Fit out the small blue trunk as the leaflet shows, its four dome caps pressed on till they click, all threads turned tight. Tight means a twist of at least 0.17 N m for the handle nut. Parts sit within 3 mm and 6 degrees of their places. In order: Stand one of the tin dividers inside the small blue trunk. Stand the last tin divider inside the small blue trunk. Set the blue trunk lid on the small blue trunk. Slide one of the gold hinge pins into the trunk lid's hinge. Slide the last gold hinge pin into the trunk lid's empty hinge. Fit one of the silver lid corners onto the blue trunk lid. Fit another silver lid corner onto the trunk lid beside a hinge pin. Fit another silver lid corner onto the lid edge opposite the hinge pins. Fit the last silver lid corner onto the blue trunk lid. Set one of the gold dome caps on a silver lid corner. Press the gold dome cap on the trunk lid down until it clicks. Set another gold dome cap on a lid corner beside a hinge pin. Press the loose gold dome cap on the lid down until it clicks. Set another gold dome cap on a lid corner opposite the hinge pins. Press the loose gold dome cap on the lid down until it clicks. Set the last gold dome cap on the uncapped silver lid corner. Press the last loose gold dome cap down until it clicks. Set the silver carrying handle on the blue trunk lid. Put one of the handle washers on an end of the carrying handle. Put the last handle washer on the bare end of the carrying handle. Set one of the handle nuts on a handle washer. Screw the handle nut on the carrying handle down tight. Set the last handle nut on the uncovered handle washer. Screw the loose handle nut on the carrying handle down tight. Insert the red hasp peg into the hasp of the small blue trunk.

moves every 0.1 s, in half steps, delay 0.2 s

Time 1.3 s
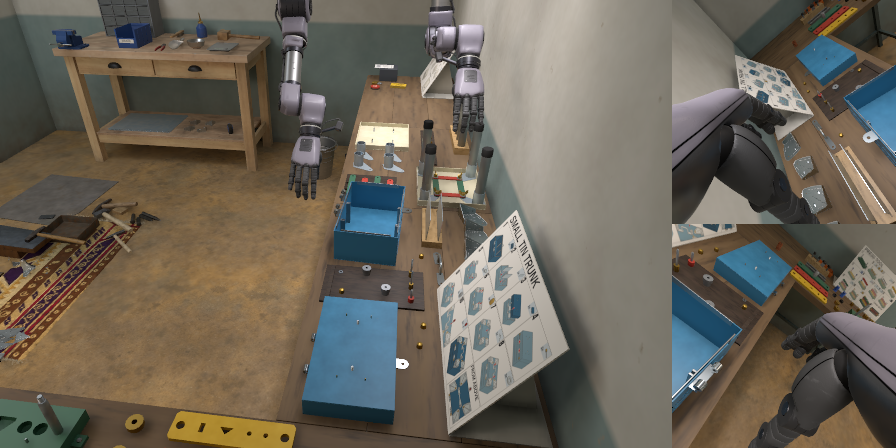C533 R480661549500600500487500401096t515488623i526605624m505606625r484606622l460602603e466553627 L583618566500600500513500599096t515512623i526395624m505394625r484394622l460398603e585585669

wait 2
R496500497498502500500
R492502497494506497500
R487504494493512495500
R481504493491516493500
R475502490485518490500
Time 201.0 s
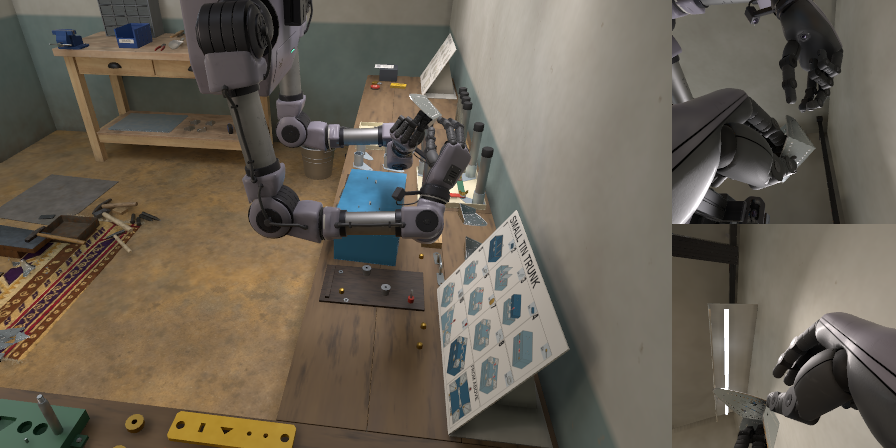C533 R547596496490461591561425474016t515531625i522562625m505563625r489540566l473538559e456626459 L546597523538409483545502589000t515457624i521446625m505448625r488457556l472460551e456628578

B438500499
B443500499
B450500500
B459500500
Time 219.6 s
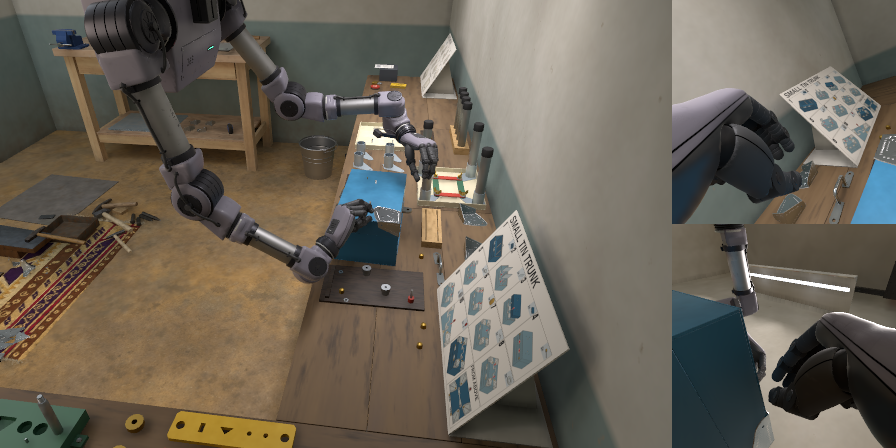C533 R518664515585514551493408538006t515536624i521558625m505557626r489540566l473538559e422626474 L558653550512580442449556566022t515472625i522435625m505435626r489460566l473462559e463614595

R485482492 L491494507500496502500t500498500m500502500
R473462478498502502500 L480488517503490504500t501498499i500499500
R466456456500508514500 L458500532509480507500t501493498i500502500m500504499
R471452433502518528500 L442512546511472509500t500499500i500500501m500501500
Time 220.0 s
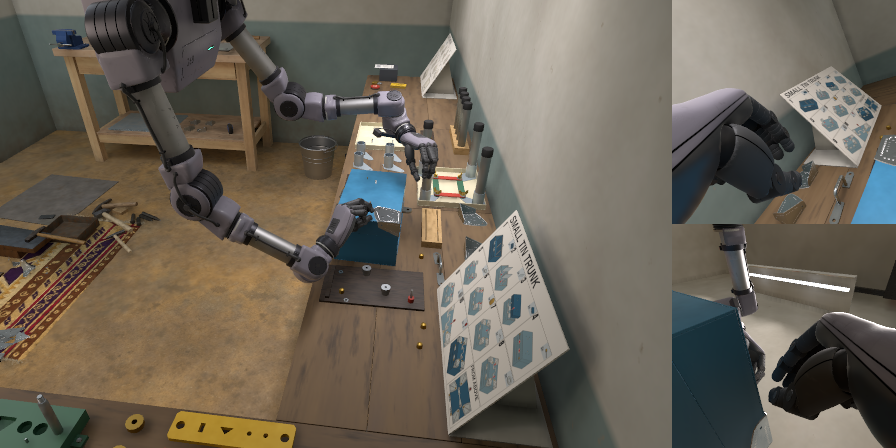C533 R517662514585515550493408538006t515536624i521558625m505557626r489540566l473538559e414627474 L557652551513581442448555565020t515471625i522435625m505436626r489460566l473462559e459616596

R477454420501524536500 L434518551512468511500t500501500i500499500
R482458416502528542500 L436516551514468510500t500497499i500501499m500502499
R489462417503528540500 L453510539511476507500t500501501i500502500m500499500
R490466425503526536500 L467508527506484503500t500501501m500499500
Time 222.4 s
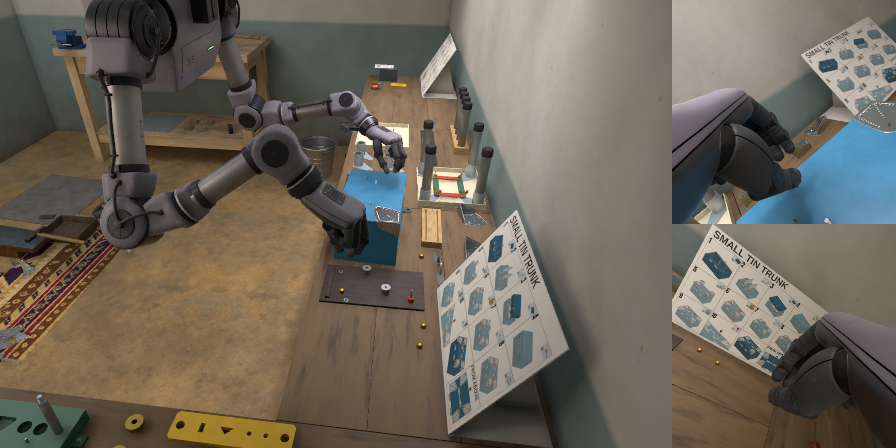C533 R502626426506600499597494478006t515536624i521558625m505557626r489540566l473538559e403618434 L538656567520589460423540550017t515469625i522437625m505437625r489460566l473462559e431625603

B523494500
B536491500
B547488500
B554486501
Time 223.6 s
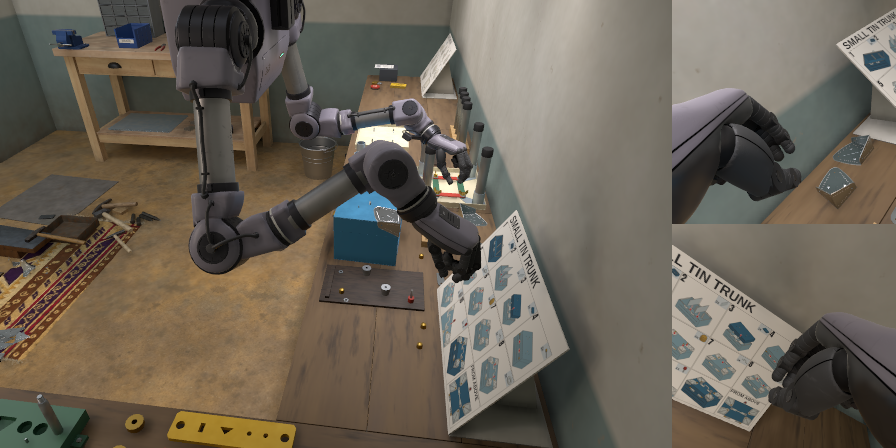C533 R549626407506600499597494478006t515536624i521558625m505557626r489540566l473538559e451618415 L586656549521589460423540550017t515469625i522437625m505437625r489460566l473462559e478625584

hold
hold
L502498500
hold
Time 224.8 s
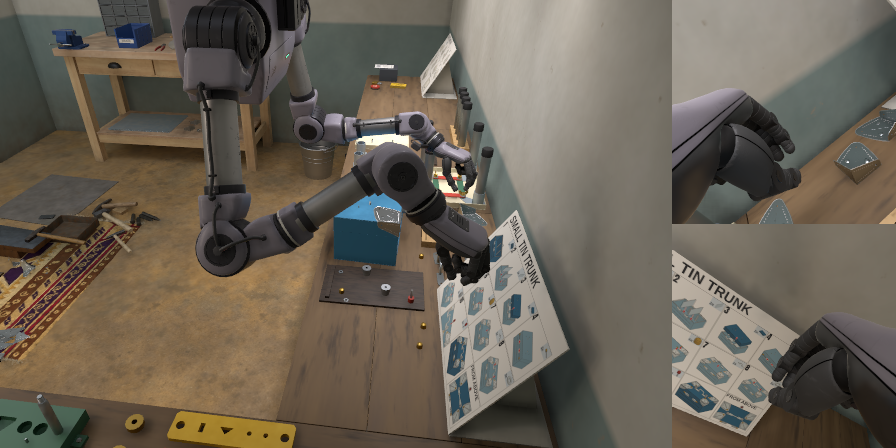C533 R550626407506600499597494478006t515536624i521558625m505557626r489540566l473538559e451618415 L591669559521595475409528530017t515469625i522437625m505437625r489460566l473462559e479626577

L528572559520454513500
L523558547517462510500
L516542532513472508500
L510524517509484505500
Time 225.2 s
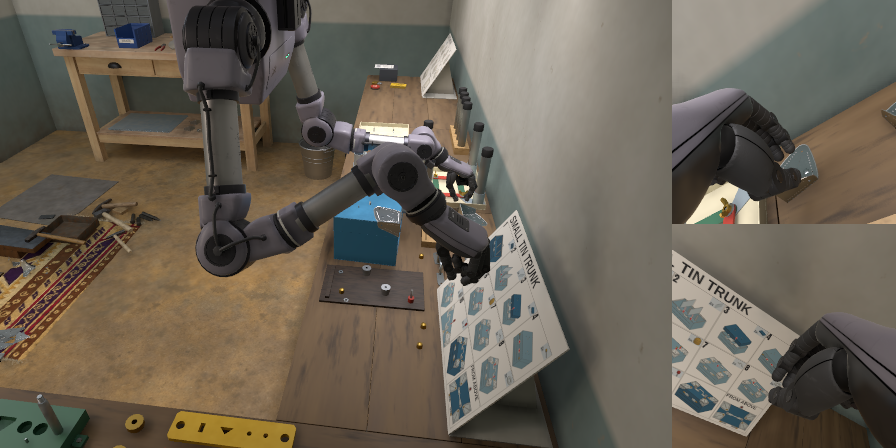C533 R550626407506600499597494478006t515536624i521558625m505557626r489540566l473538559e451618415 L597686573515599495401515501017t515469625i522437625m505437625r489460566l473462559e488625571

hold
hold
hold
hold
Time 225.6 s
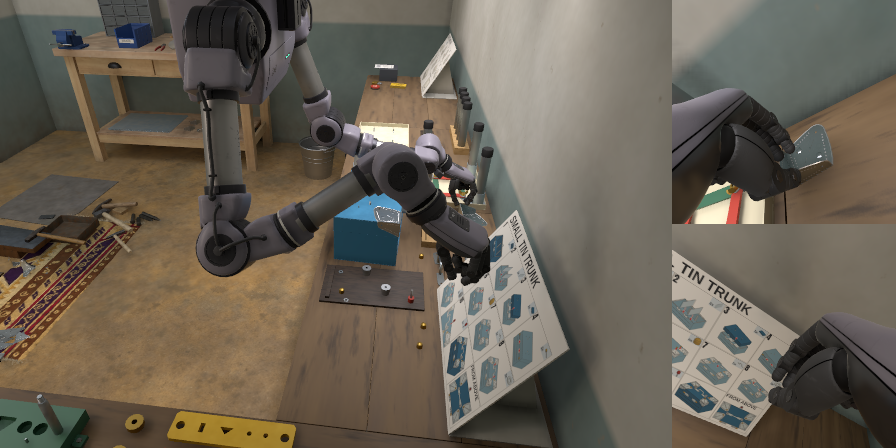C533 R550626407506600499597494478006t515536624i521558625m505557626r489540566l473538559e451618415 L599690576512599501401512492017t515469625i522437625m505437625r489460566l473462559e491624569

hold
L498500500
hold
hold
hold
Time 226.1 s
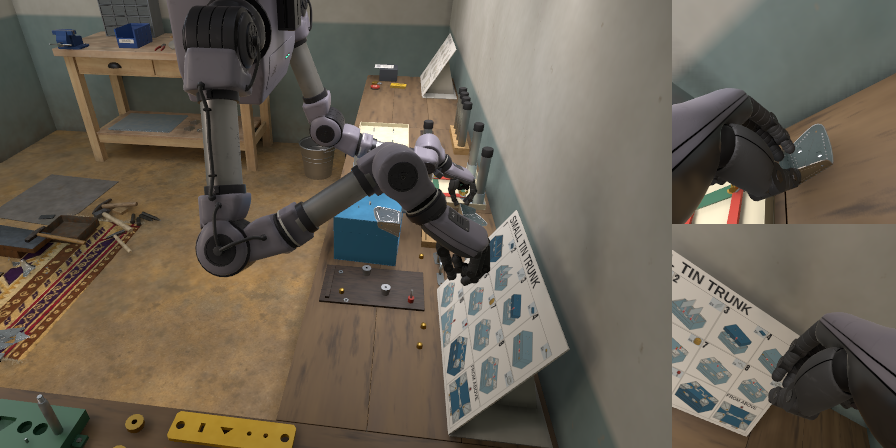C533 R550626407506600499597494478006t515536624i521558625m505557626r489540566l473538559e451618415 L598690576512599501401512492017t515469625i522437625m505437625r489460566l473462559e491624569

L504512499
L508524499500502500500
L508526499
L506524501
L504526501
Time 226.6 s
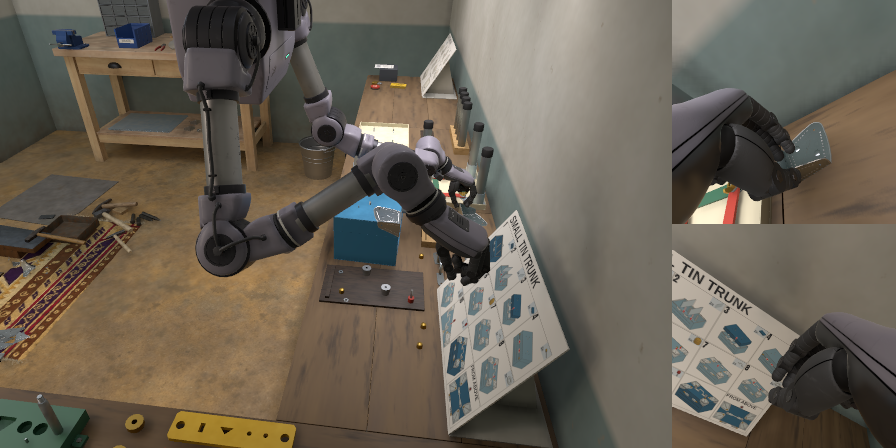C533 R550626407506600499597494478006t515536624i521558625m505557626r489540566l473538559e451618415 L599693576512599501401512493017t515469625i522437625m505437625r489460566l473462559e493623569

L502526500
L504524499
L504522499
L502514500
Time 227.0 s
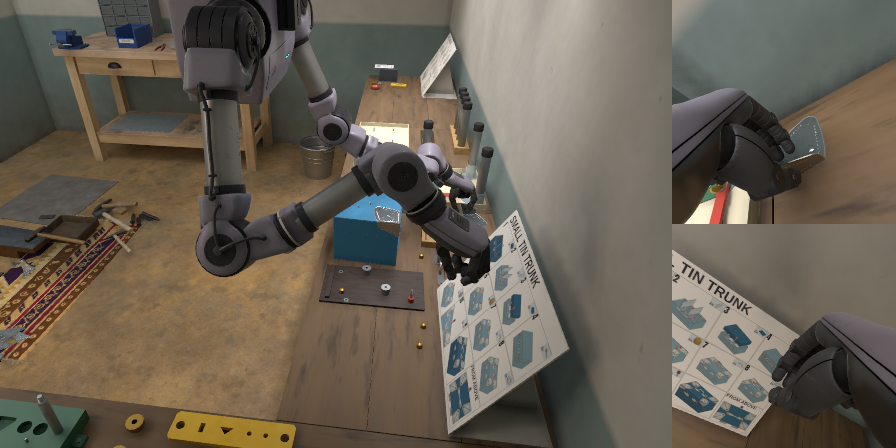C533 R550626407506600499597494478006t515536624i521558625m505557626r489540566l473538559e451618415 L600699576512599501401512493017t515469625i522437625m505437625r489460566l473462559e497621568

hold
hold
hold
Lt500496500i500504500m500503500
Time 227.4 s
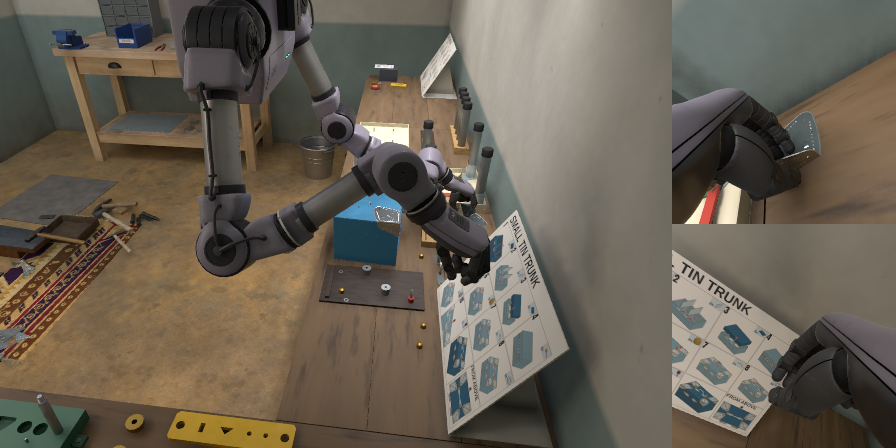C533 R550626407506600499597494478006t515536624i521558625m505557626r489540566l473538559e451618415 L601701576512599501401512493017t515469625i522437625m505437625r489460566l473462559e499621568

Lt500494500i500505500m500505500
Li499505500m500505500
Lt500495500i499506500m500505500
Lt500495500i499506500m500505500
Lt500495500i499506500m500505500
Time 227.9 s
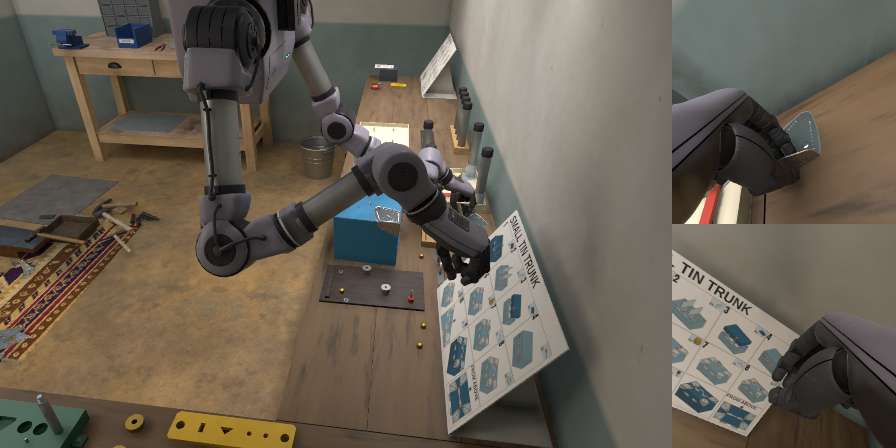C533 R550626407506600499597494478006t515536624i521558625m505557626r489540566l473538559e451618415 L601701576512599501401512493006t515464625i521442626m505442625r489460566l473462559e499621568

Lt500495500m500505500
Lt501488495i499506497m500505497r500500499
Lt503476489i499512494m500509494r500500497l500500497
Lt505468483i499516492m500513491
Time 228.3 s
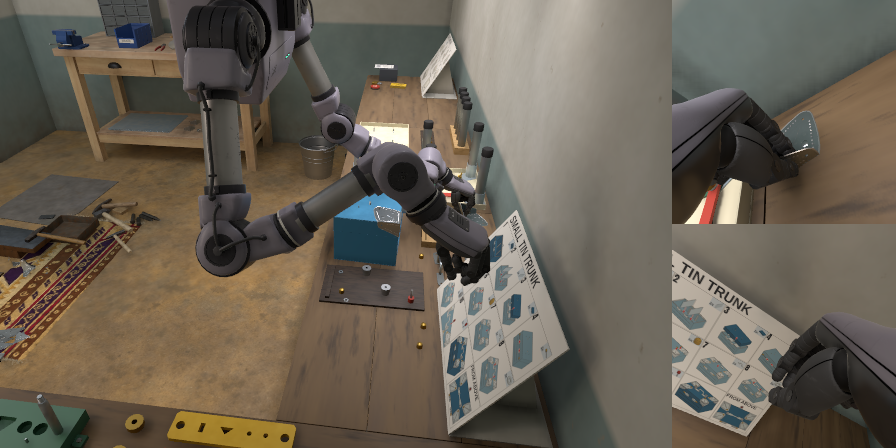C533 R550626407506600499597494478006t515536624i521558625m505557626r489540566l473538559e451618415 L601701576512599501401512493000t515460625i521447626m505447626r489460566l473462559e499621568

Lr500500497
R501500510503498495500t500496500i500503500m500504500 L500486500i499517492m500514492r500500497l500500498
R502500528510494486500t500495500i500505500m500505500 L500460500t504471485l500500498
R503502550519490477500m500505500 L498438500496500501500r500500497l500500498
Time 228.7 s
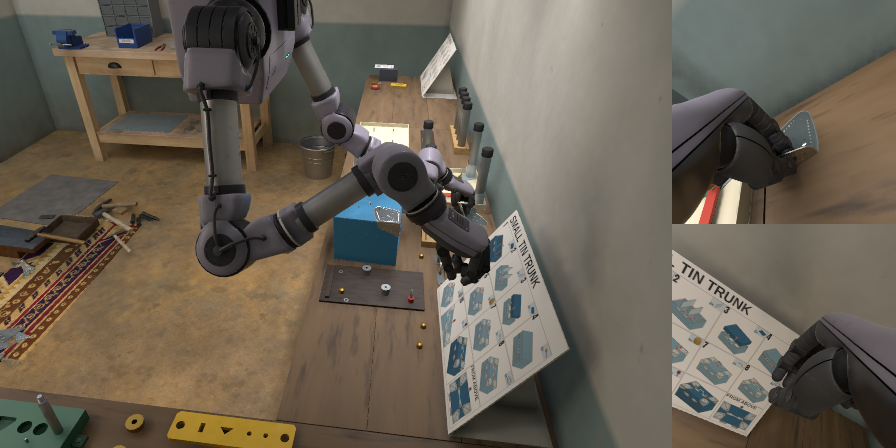C533 R550626407506600499597494478007t515536624i521558625m505557626r489540566l473538559e451618415 L601701576512599501401512493000t515457624i521447625m505447624r489460562l473462556e498621568

R505504568528488468500 L495422497490496499500
R507504580531486461500 L492424489478490501500r500499497l500499498
R505504582531484459500 L487446480464484505500
R507504584533482459500 L484460474454480506500
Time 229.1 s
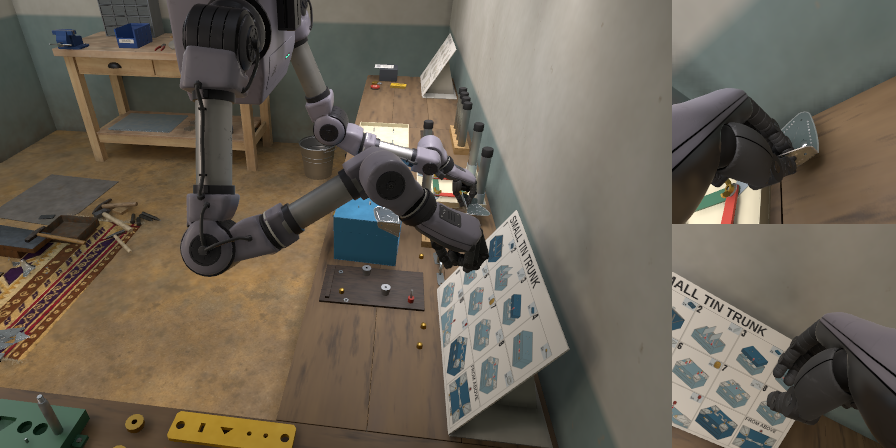C533 R551627420524596516596479484016t515532624i522563625m505563626r489540566l473538559e440619418 L600687575513599496401512490000t515457624i521447625m505447624r489460559l473462554e491624570

R507506584533482459500 L482464470450478505500t505471485i499518492r500499499l500499498
R507508582533484459500 L482466470448478507500
R509508580533484461500 L482466472449478509500
R511506579533484461500 L482464472451480511500
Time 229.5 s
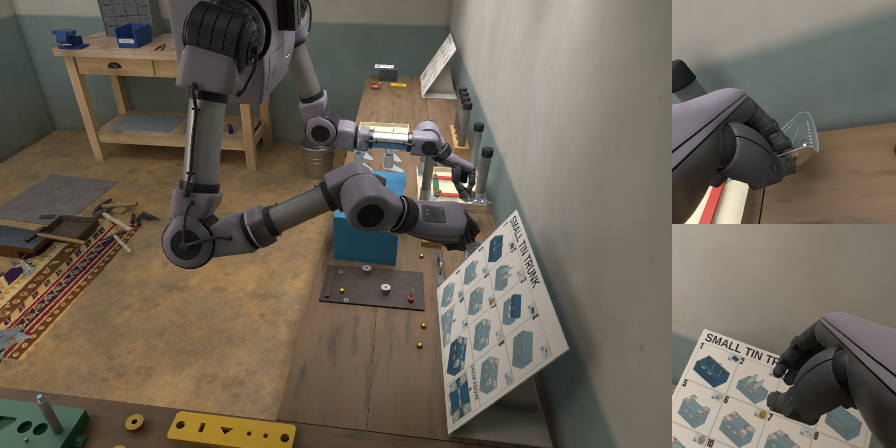C533 R554627439547579541588454488016t515531624i522563625m505563626r489540566l473538559e431622430 L596677568512593465404502472000t515457624i521447625m505447624r488458557l472461552e485625574

R510506573531486463500 L484468474455482510500
R510508571530486466500 L485472476457482510500
R509508567526486468500 L485474476459484510500
R509506565524488468500 L484474474459486510500
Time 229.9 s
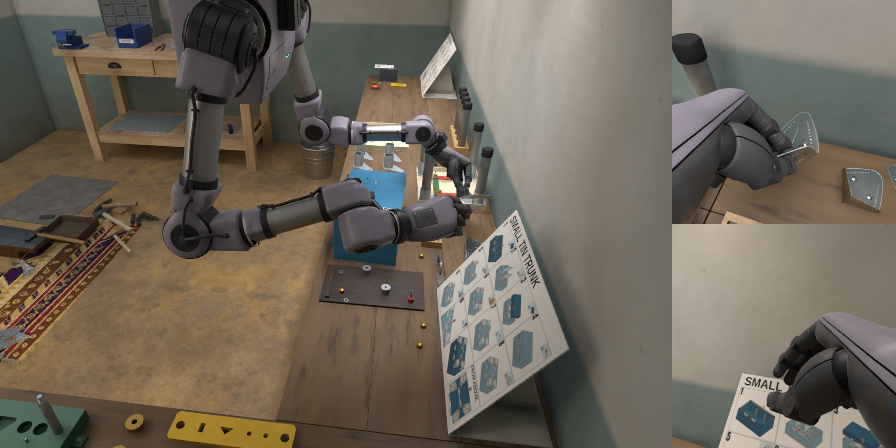C533 R556627457559551562574434484016t515531624i522563625m505563626r489540566l473538559e430624438 L592669561513576436410483460000t515457624i521447626m505447624r488458556l472460551e481626579

R509506569528486468500 L484472474457486512500
R512506577531484463500 L482470472454486514500
R514502571527486464500 L482468468450486517500
R511500555522488471500 L482468468450486517500
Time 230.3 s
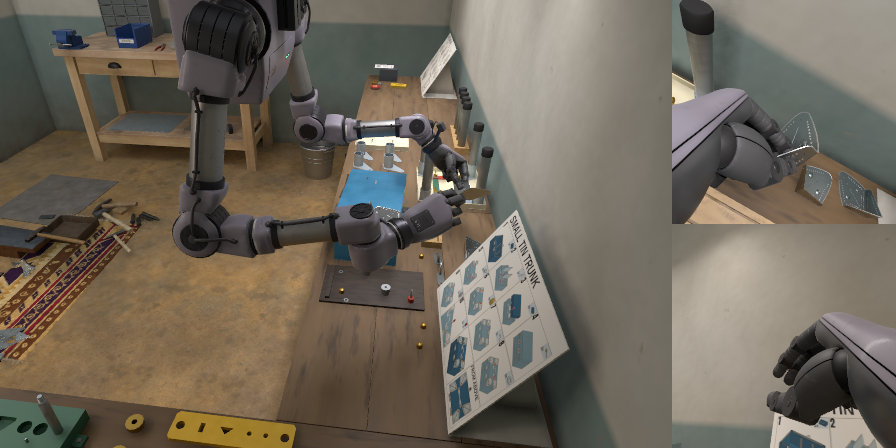C533 R558628472562523575559423476016t515531624i522563625m505563626r489540566l473538559e437626443 L589663554517553417417462459000t515457624i521447626m505447624r488458556l472460551e477626582

R507502533514492482500 L479468466450486517500
L479468464448488519500
L479468464448490521500
R500500500500498500500 L481468462450492521500
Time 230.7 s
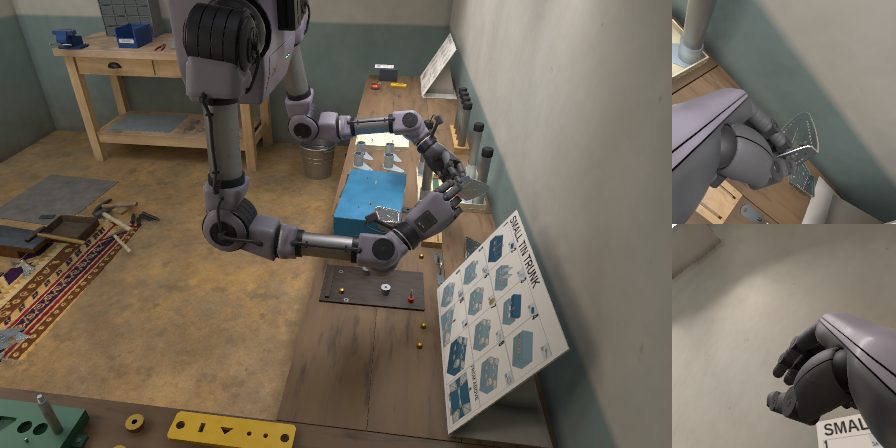C533 R560628483559501581546417468016t515531624i522563625m505563626r489540566l473538559e445628449 L585654547522522405428438469000t515457624i521447626m505447624r488458556l472460551e472626584

L479468463450492521500
L479468463450494521500
L478468461449496523500
L480466460451498523500
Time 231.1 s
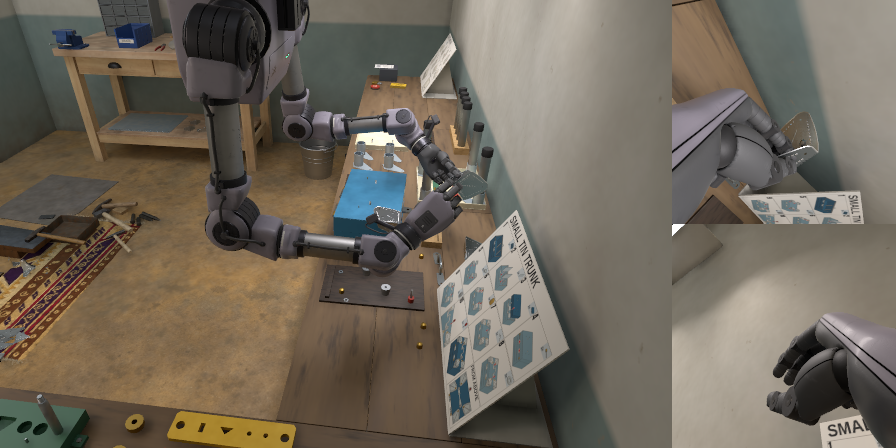C533 R560628483558501581546417468016t515531624i522563625m505563626r489540566l473538559e445628449 L580646538528489405441420492000t515457624i521447626m505447624r488458556l472460551e468626584

L480466460451498523500
L478466461451500523500i499518491m500513493r500499499l500499500
L478466461451502523500
L480466460451504523500
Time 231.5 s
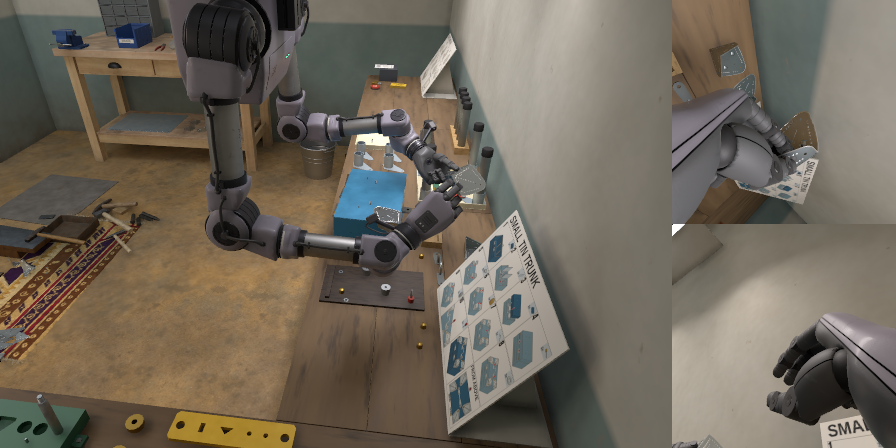C533 R560628483558501581546417468016t515531624i522563625m505563626r489540566l473538559e445628449 L576638530535460415455414523000t515457624i521447626m505447624r488458556l472460551e464627582

L478464457451506525500
L478464457453508523500
L478464459453510523500
L480462458453512523500
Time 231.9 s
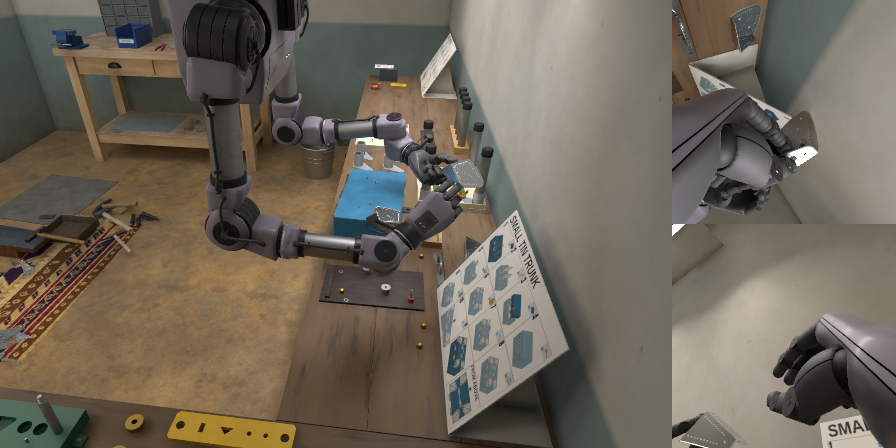C533 R560628483558501581546417468016t515531624i522563625m505563626r489540566l473538559e445628449 L572629521542438434472422555000t515457624i521447625m505447625r488457555l472460551e461628576

L478462457453514523500
L478462457452516521500
L481466464458514518500
L486474472468512514500
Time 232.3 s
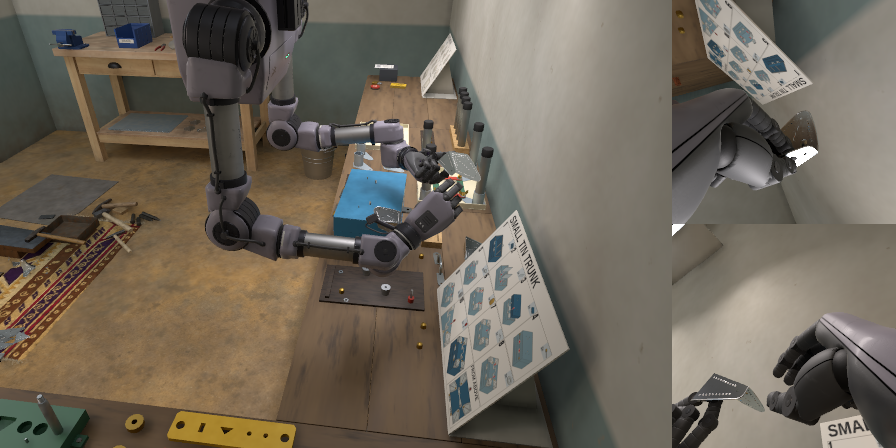C533 R560628483558501581546417468016t515531624i522563625m505563626r489540566l473538559e445628449 L567620513550426455490444582000t515457624i521447625m505447625r488457555l472460551e459628568

L492484483481508509500
L497494492
hold
hold
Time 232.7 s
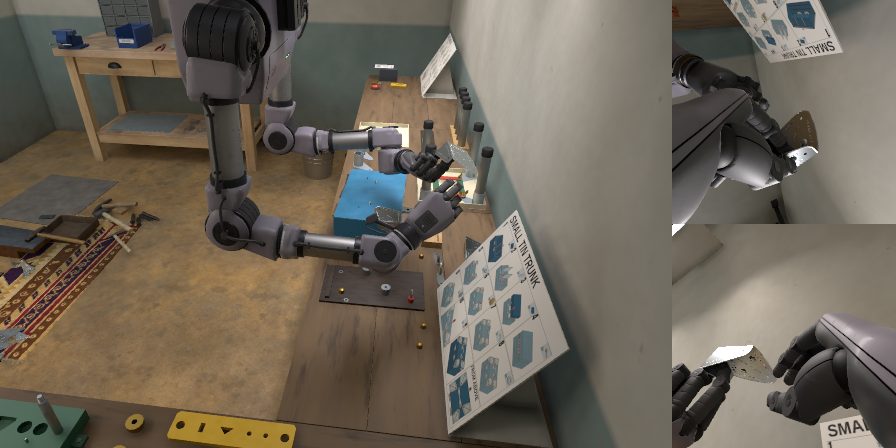C533 R560628483558501581546417468016t515531624i522563625m505563626r489540566l473538559e445628449 L565615508554422467501462592000t515457624i521447625m505447625r488457555l472460551e458628563

hold
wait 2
R498500500
hold
R498500500 Lt506471485i498519491
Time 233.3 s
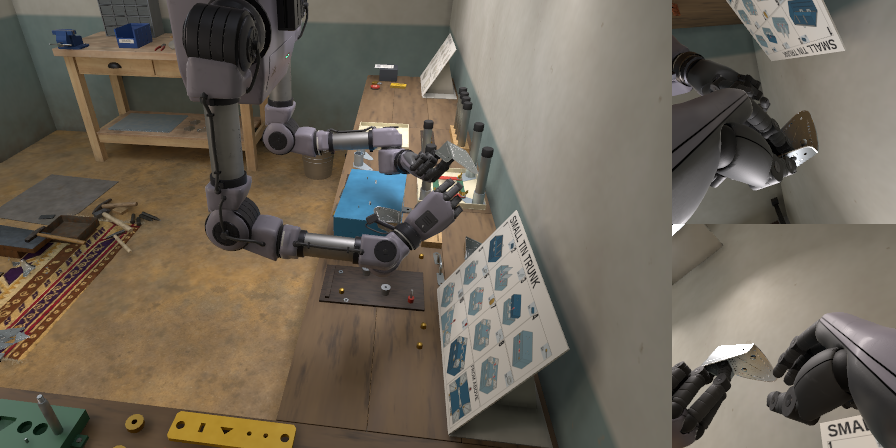C533 R560628483558501581546417468016t515531624i522563625m505563626r489540566l473538559e445628449 L565615508553422467501461592000t515457624i521447625m505447625r488457555l472460551e458628563

hold
hold
B499501500
B496505499
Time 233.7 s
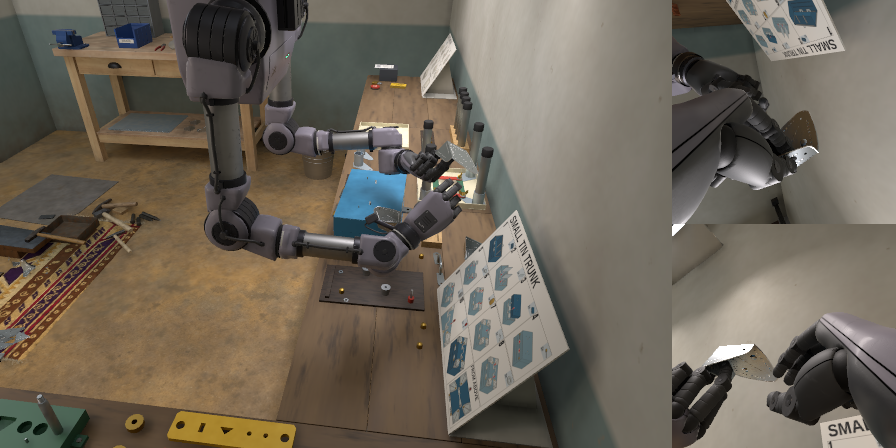C533 R560628483558501581546417468016t515531624i522563625m505563626r489540566l473538559e445628449 L565615508553422467501461592000t515457624i521447625m505447625r488457555l472460551e458628563

B492511498
B487519497
B482527497
B477534496
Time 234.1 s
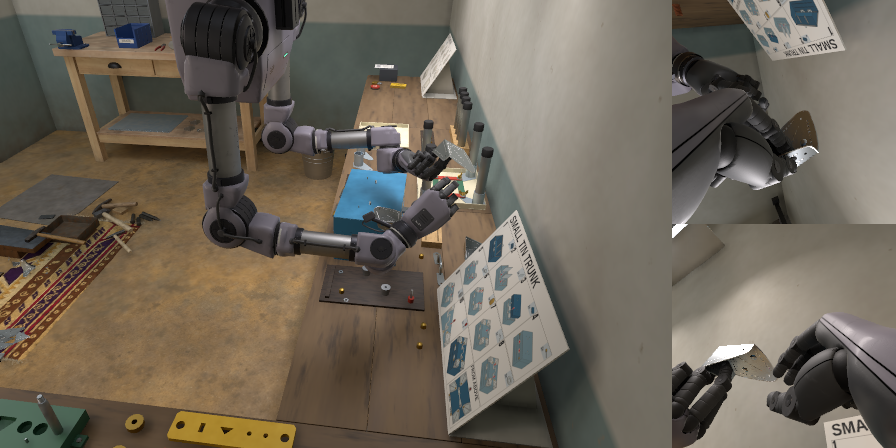C533 R557628487559502581546417468016t515531624i522563625m505563626r489540566l473538559e442628454 L563615512553422467501461592000t515457624i521447625m505447625r488457555l472460551e456628568

B472541494
R498500502 B469546493
B466550493
B464553493
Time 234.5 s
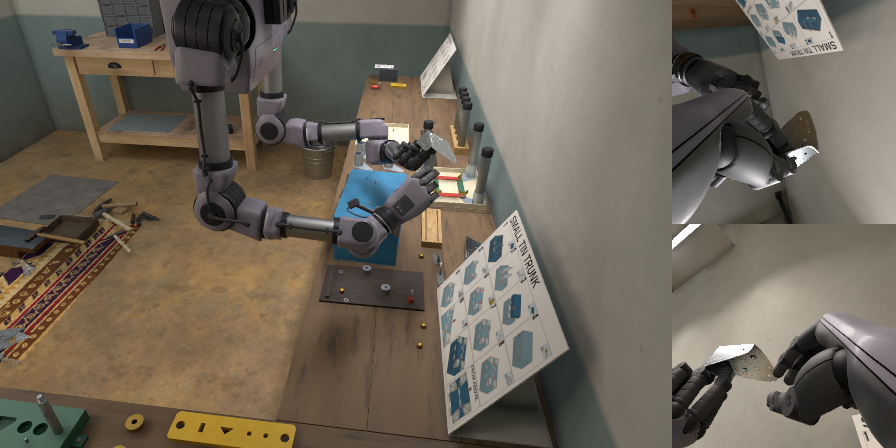C533 R547628504560502580545417468016t515531624i522563625m505563626r489540566l473538559e432628473 L553615529553422466502461592000t515457624i521447625m505447625r488457555l472460551e448628587

B463555492
B462557492
B462556492
B462556492
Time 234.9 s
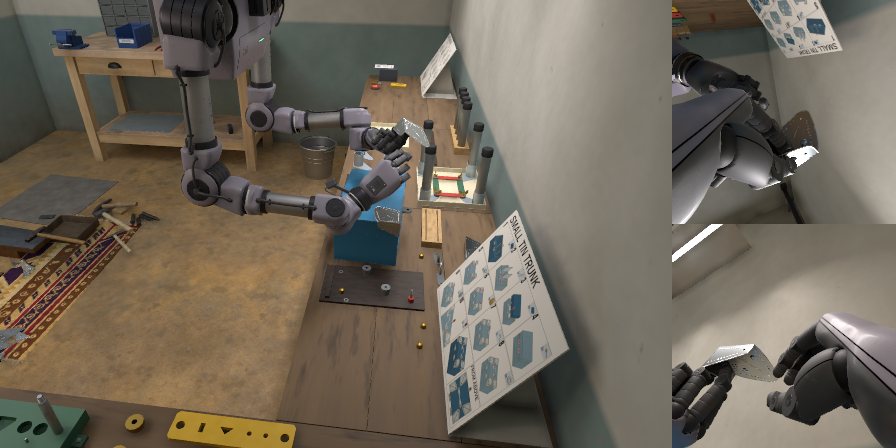C533 R534628528562501579545417466016t515531624i522563625m505563626r489540566l473538559e418628499 L541615553552422464505461592000t515457624i521447625m505447625r488457555l472460551e437628612

B463554493
B466550493
B468546493
B472541494
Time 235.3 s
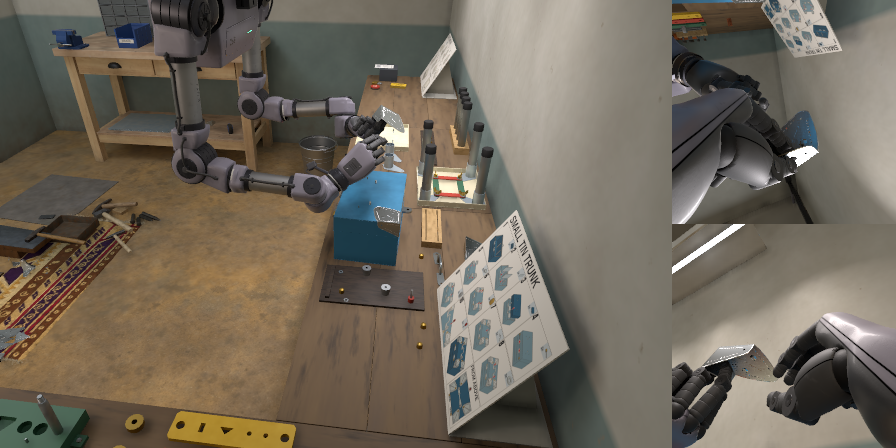C533 R522628551564501577544417465016t515531624i522563625m505563626r489540566l473538559e405628525 L529615576551422463507461592000t515457624i521447625m505447625r488457555l472460551e426628638

B476535495
B480529496
B486521497
B491513498
